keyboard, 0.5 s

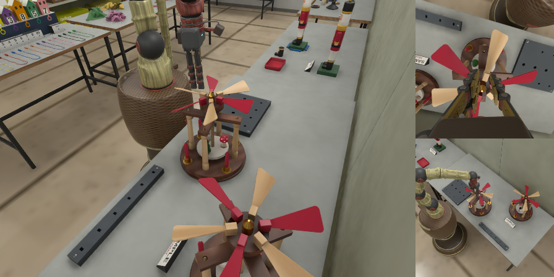R -43 395 744, 5 100 -2, 21 1 98, 23. Base. Camera 726, -2 66 75, 100 3 0

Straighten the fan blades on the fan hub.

> a1 f4 s27 k2 q32 j1
